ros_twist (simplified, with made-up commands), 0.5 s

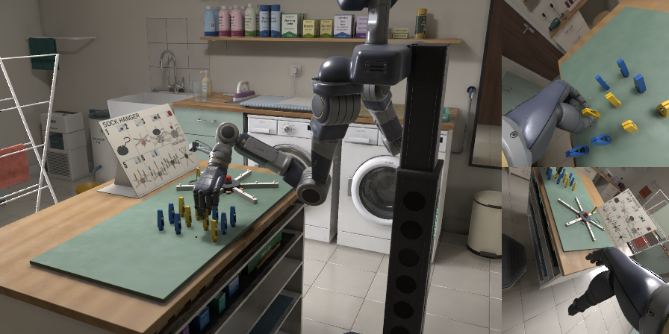R 270 -402 172, 0 0 -100, 71 71 0, 96, tips 15 -12 123, 21 106 124, 4 106 125, -13 107 122, -28 104 102. L 425 305 69, 0 0 -100, 0 -100 0, 8, tips 15 -30 124, 15 -62 126, 6 -44 74, -10 -40 66, -22 -39 60. Base. Camera -248 1390 603, 42 -86 -30, -90 -43 -1

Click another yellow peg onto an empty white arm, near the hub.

right_twist: {linear: {x: 0.000, y: 0.000, z: 0.000}, angular: {x: 0.00, y: 0.00, z: 0.00}}
right_gripper: {position: 0.096}
right_thumb: {thumb_x: 0.000, thumb_y: 0.000, thumb_z: 0.000}
right_index: {index_x: 0.000, index_y: 0.000, index_z: 0.000}
right_middle: {middle_x: 0.000, middle_y: 0.000, middle_z: 0.000}
right_ring: {ring_x: 0.000, ring_y: 0.000, ring_z: 0.000}
right_little: {little_x: 0.000, little_y: 0.000, little_z: 0.000}
left_twist: {linear: {x: 0.000, y: 0.000, z: -0.003}, angular: {x: 0.00, y: 0.00, z: 0.00}}
left_gripper: {position: 0.001}
left_thumb: {thumb_x: 0.001, thumb_y: -0.010, thumb_z: -0.001}
left_index: {index_x: 0.002, index_y: 0.014, index_z: -0.003}
left_middle: {middle_x: 0.000, middle_y: 0.000, middle_z: 0.000}
left_ring: {ring_x: 0.000, ring_y: 0.000, ring_z: 0.000}
left_little: {little_x: 0.001, little_y: -0.001, little_z: -0.002}
cmd_vel: {linear: {x: 0.000, y: 0.000}, angular: {z: 0.000}}
